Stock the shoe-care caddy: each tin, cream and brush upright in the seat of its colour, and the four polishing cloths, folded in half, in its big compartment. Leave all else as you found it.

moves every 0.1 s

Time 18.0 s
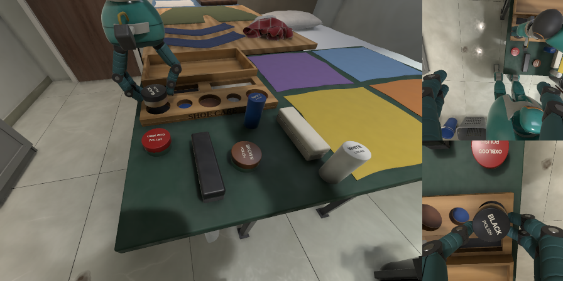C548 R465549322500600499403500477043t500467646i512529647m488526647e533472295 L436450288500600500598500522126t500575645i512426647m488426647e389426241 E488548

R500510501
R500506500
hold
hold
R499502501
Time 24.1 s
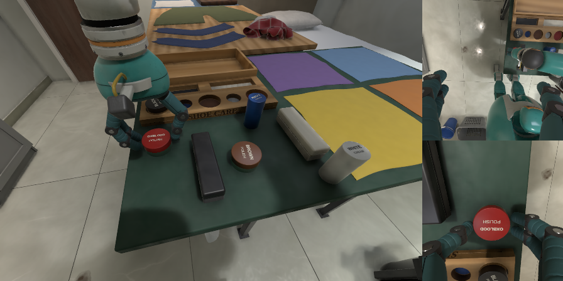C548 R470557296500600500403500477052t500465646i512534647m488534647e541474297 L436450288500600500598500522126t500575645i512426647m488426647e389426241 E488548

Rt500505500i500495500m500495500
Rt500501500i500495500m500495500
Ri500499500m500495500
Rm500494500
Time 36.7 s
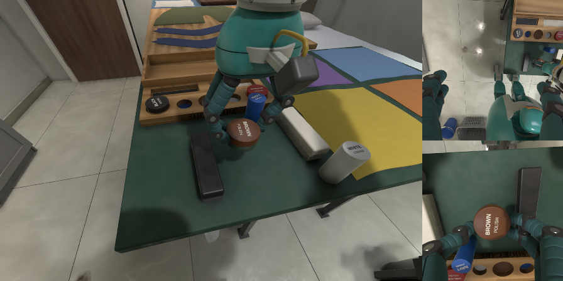C548 R511543297500600500402500479043t500468645i512530647m488526646e583462300 L440448294500600500598500520126t500575645i512426647m488426647e393424248 E488548

R476492528
R478498534
R484500537
R489501539e484500503
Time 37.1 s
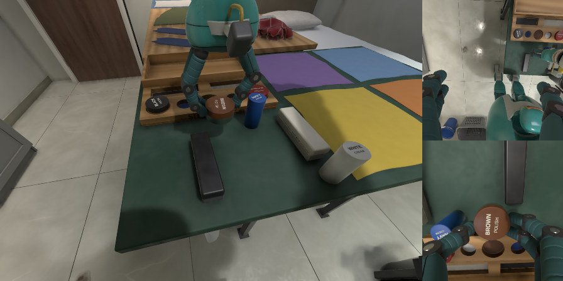C548 R499544307500600499403500477043t500468645i512530647m488526646e571464299 L436450288500600500598500522126t500575645i512426647m488426647e390426241 E488548

R492501540
R493502540
R494503537
R495504529
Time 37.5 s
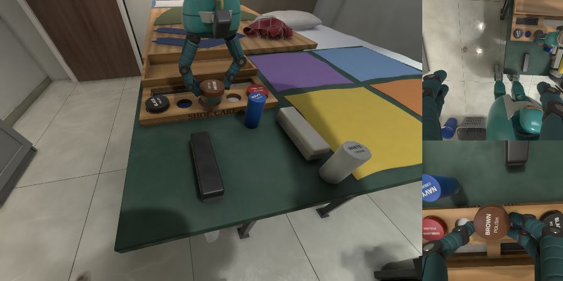C548 R496545323500600499403500477043t500468645i512530647m488526646e565465299 L436450288500600500598500522126t500575645i512426647m488426647e389426241 E488548

R497505521
R498507514
R498508509
R499509504
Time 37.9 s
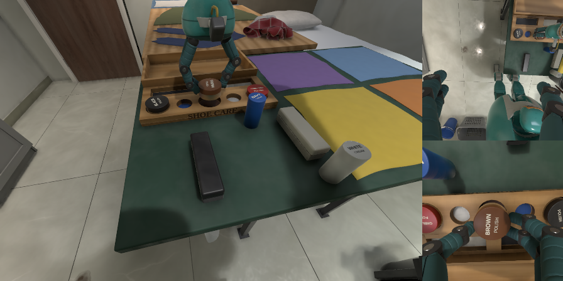C548 R494548329500600500403500477043t500468645i512530647m488526646e561468300 L436450288500600500598500522126t500575645i512426647m488426647e389426241 E488548

R500509501
R500506500
hold
hold
hold
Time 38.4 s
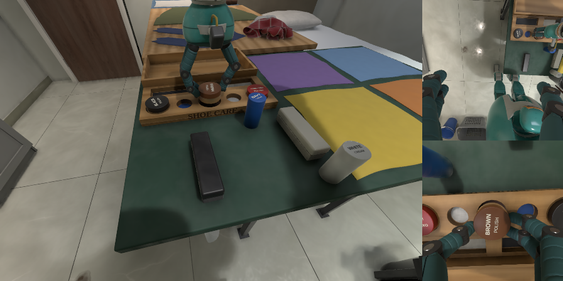C548 R494550329500600500403500477043t500468645i512530647m488526646e560470299 L436450288500600500598500522126t500575645i512426647m488426647e389426241 E488548

R500502499
R500504499
R499505499
R499504500
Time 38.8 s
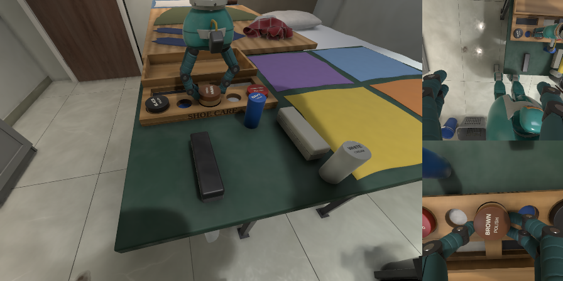C548 R494552329500600500403500477043t500468645i512530647m488526646e560471299 L436450288500600500598500522126t500575645i512426647m488426647e389426241 E488548

R500504500
R501504500
R500504500
R500504501
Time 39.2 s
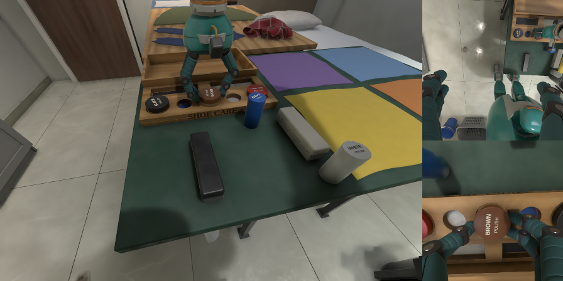C548 R494553329500600500403500477043t500468645i512530647m488526646e560472299 L436450288500600500598500522126t500575645i512426647m488426647e389426241 E488548

hold
R500501500
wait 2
Rt500510498i500491498m500492498
Rt500503500i500497500m500497500
Rt500499500i500501500m500501500
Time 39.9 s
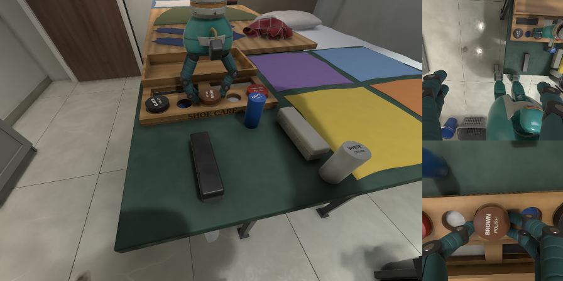C548 R494554329500600500403500477044t500467645i512530647m488526647e560472299 L436450288500600500598500522126t500575645i512426647m488426647e389426241 E488548

Rt500498500i500502500m500502500
Rt500497500i500503500m500503500
Rt500496500i500504500m500504500
Ri500504500m500508500
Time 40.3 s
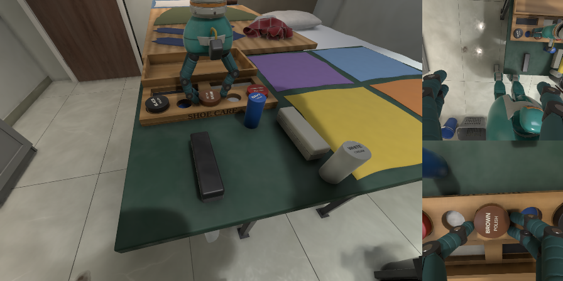C548 R494554329500600500403500477050t500464645i512533647m488529647e560472299 L436450288500600500598500522126t500575645i512426647m488426647e389426241 E488548

Rt500499500
hold
hold
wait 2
R500495500
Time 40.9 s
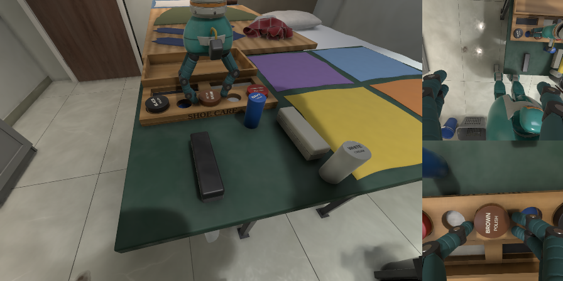C548 R494554329500600500403500477055t500463645i512536647m488536647e560472299 L436450288500600500598500522126t500575645i512426647m488426647e389426241 E488548

R500490500
R500482500
R501477499e502484501
R502472498e504480501
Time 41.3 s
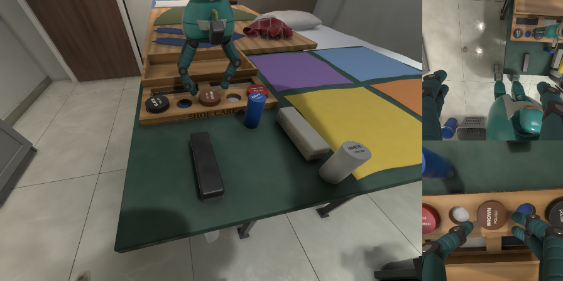C548 R494548329500600500403500477055t500463645i512536647m488536647e561468300 L436450288500600500598500522126t500575645i512426647m488426647e389426241 E488548

R505471497
R515479490
R525488483
R531495478
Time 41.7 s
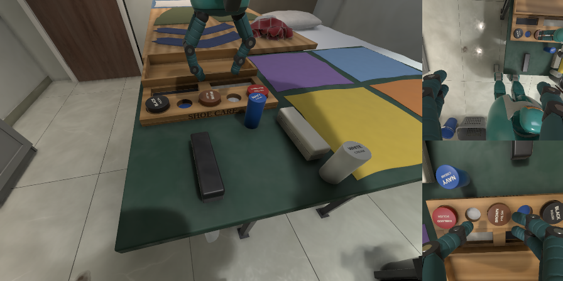C548 R499538326500600500403500477056t500463645i512536647m488536647e569461299 L436450288501600500598499522126t500575645i512426647m488426647e390426241 E488548

R533498477
R531499479
R526500482
R520502486
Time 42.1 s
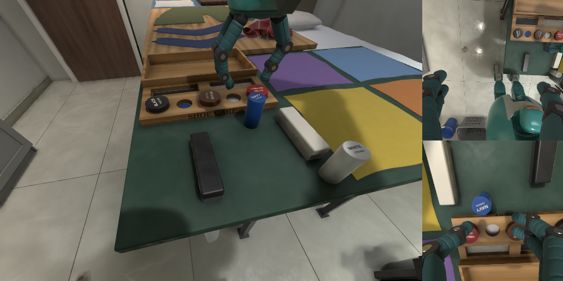C548 R518536320499600500402499479056t500463645i512536647m488536647e588458299 L440448294501600500598499520126t500575645i512426647m488426647e393424248 E488548

R514504490
R508506495
R503507498
R500505500e497499501
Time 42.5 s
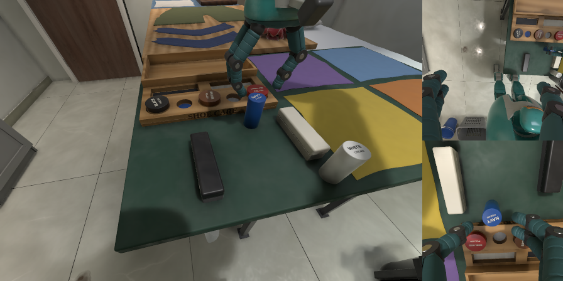C548 R522538317499600500402499479056t500463645i512536647m488536647e592458297 L440448294500600500598499520126t500575645i512426647m488426647e393424248 E488548

hold
hold
hold
R500504500
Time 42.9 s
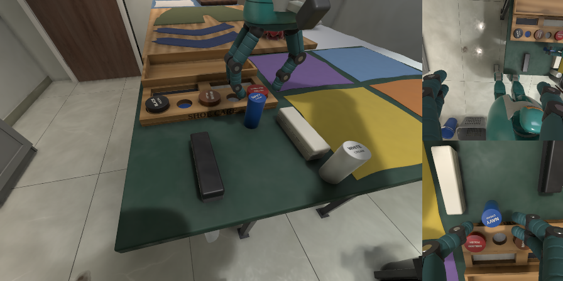C548 R517540313500600500403500477056t500463645i512536647m488536647e587459295 L436450288500600500598500522126t500575645i512426647m488426647e389426241 E488548

R500508500
R500511500
R500512500
R500512500
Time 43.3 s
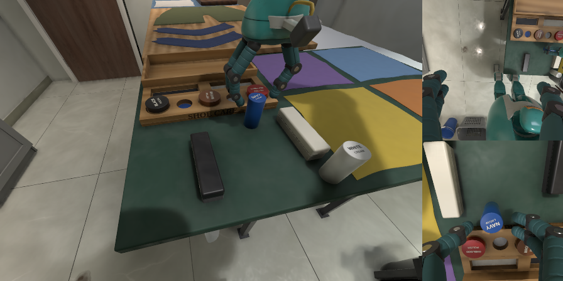C548 R517545313500600500403499477056t500463645i512536647m488536647e586462295 L436450288500600500598500522126t500575645i512426647m488426647e389426241 E488548

R500512500
R500510500
R500508500
hold
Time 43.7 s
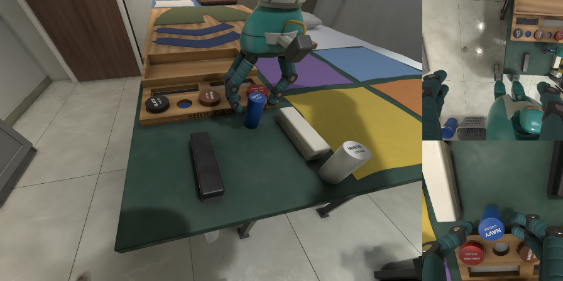C548 R517548313500600500403500477056t500463645i512536647m488536647e586464295 L436450288500600500598500522126t500575645i512426647m488426647e389426241 E488548

hold
R500500500
hold
Rt500504500i500496500m500496500
Rt500505500i500495500m500495500
Rt500505500i500495500m500495500
Rt500505500i500495500m500495500
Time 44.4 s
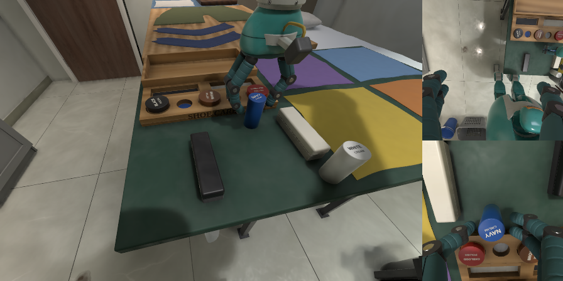C548 R517549313500600500403500477048t500467646i512532647m488532647e586464295 L436450288500600500598500522126t500575645i512426647m488426647e389426241 E488548

Rt500505500i500495500m500495500
Rt500505500i500495500m500495500
Rt500505500i500495500m500495500
Rt500505500i500495500m500495500
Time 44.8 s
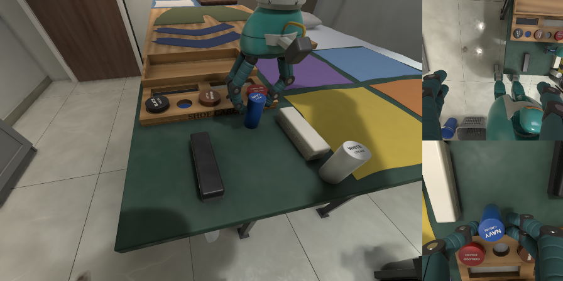C548 R517549313500600500403500477036t500473646i512526647m488526647e586464295 L436450288500600500598500522126t500575645i512426647m488426647e389426241 E488548

Rt500505500i500495500m500495500
Rt500505500i500495500m500495500
Rt500505500i500495500m500495500
Rt500500499i500499500m500495500
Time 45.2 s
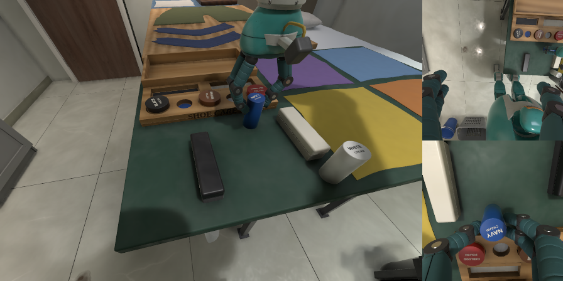C548 R517549313500600500403500477027t500477646i512523647m488521647e586464295 L436450288500600500598500522126t500575645i512426647m488426647e389426241 E488548

Rt500499500m500495500
Rm500495500
Rt500503499i500497499m500499499
Rt500507498i500495499m500498499
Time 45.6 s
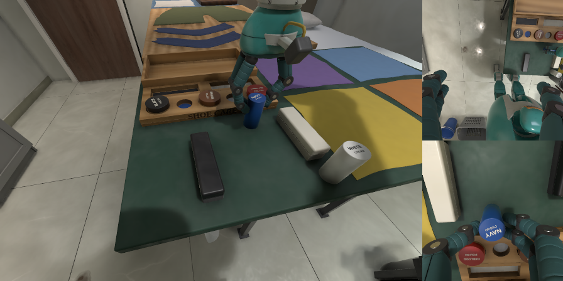C548 R517549313500600500403500477027t500475646i512522647m488517647e586464295 L436450288500600500598500522126t500575645i512426647m488426647e389426241 E488548

Rt500509497i500494498m500498498
Rm500496499
Rt500507498
hold
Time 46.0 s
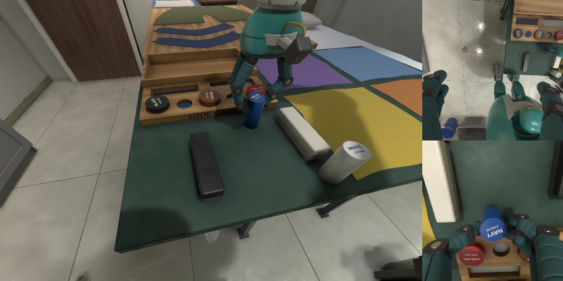C548 R517549313500600500403500477025t500477645i512522647m488518647e586464295 L436450288500600500598500522126t500575645i512426647m488426647e389426241 E488548

Ri500494498
hold
Ri500493498m500495498
R500499500
